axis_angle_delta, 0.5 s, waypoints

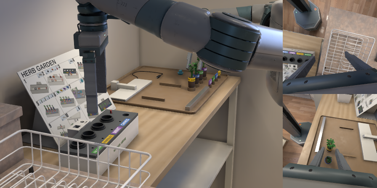R 347 -649 108, 20 52 -83, 94 -35 0, 47. L 624 398 332, 0 0 -100, 0 100 0, 128. Base. Camera 440 1409 697, 7 -94 -33, -100 -7 -2

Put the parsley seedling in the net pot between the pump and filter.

right position: 0.9 2.3 -3.7; rotation: 0.11 -0.73 -0.67 0.1
left position: 0.0 0.0 0.0
base: 0.0 0.0 0.0
